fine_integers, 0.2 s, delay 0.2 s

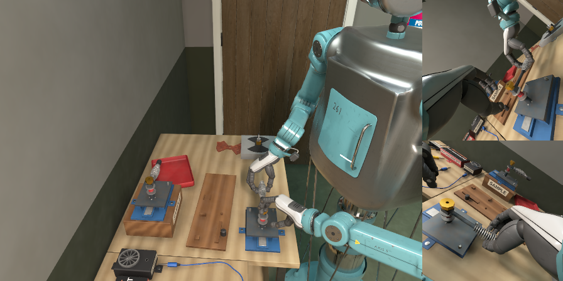R 293 -132 86, -2 24 -97, 93 -34 -10, 22, tips 15 29 125, 24 66 125, 7 65 125. L 341 32 125, 40 -44 -80, -36 73 -58, 32, tips 16 -23 124, 24 -71 125, 6 -71 125. Base. Camera 657 649 825, -20 -82 -53, -97 25 -3
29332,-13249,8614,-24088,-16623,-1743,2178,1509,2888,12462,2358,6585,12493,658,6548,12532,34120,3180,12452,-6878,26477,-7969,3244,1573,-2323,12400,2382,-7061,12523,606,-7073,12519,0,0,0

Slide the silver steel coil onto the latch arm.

30769,-9662,8592,-24006,-16730,-1852,715,1558,4220,12128,2328,6107,12395,619,5772,12253,34102,3158,12474,-6875,26475,-7971,3210,1599,-2321,12398,2377,-6995,12521,561,-7044,12516,0,0,0
